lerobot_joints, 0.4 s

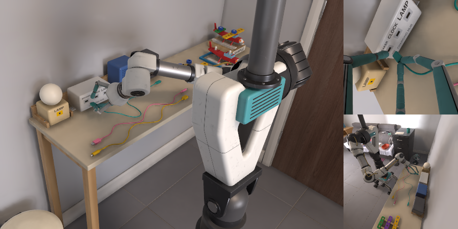R joints 53 30 -60 111 -164 81 57, 652 -13 54, 74 8 -67, -67 -7 -74, 21, tips 0 -35 199, 7 4 199, -6 3 199. Torso joints 284. Base. Camera -318 578 831, 56 -59 -58, -68 -73 8
{"j1.pos": 52.6, "j2.pos": 30.0, "j3.pos": -59.9, "j4.pos": 111.3, "j5.pos": -163.7, "j6.pos": 81.1, "j7.pos": 57.3, "grip.pos": 12, "thumb_x.pos": 0.0, "thumb_y.pos": -35.5, "thumb_z.pos": 199.4, "index_x.pos": 6.7, "index_y.pos": 3.5, "index_z.pos": 198.9, "middle_x.pos": -6.3, "middle_y.pos": 2.9, "middle_z.pos": 198.9, "t1.pos": 284.4, "forward.pos": 0.0, "left.pos": 0.0, "turn_left.pos": 0.0}

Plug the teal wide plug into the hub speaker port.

{"j1.pos": 53.1, "j2.pos": 29.8, "j3.pos": -59.6, "j4.pos": 110.4, "j5.pos": -163.0, "j6.pos": 80.2, "j7.pos": 56.6, "grip.pos": 3, "thumb_x.pos": 0.0, "thumb_y.pos": -35.5, "thumb_z.pos": 199.4, "index_x.pos": -3.1, "index_y.pos": 2.3, "index_z.pos": 195.7, "middle_x.pos": 3.2, "middle_y.pos": 2.0, "middle_z.pos": 196.0, "t1.pos": 284.4, "forward.pos": 0.0, "left.pos": -0.1, "turn_left.pos": 0.0}
